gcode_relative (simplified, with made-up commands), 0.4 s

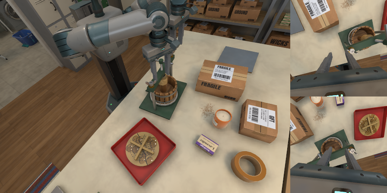R 680 -92 259, -1 0 -100, -26 -97 0, 55. L 590 132 259, -1 -1 -100, 8 -100 1, 55. Base. Camera 1027 -434 731, -52 34 -78, 68 71 -14

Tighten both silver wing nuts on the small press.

T1 G91 G1 X-13.5 Y-35.5 Z15.3 A0.3 B-0.2 C10.7 S49.8
T2 G91 G1 X-1.4 Y-38.3 Z15.3 A0.2 B-0.2 C10.9 S49.0
M100 (base) 0.2 0.0 0.0
